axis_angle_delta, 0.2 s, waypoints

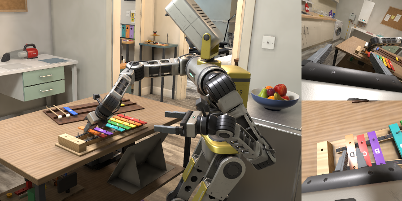R 558 -52 910, 48 -47 -74, -70 -72 0, 24. L 277 340 1091, 91 -42 -7, -41 -91 8, 110. Base. Camera 440 1417 1492, -10 -95 -29, -99 10 4

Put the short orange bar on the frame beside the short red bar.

right position: 0.0 0.1 -0.3; rotation: 0.00 0.02 1.00 0.5; gripper: 1.4
base: 0.0 0.0 0.0
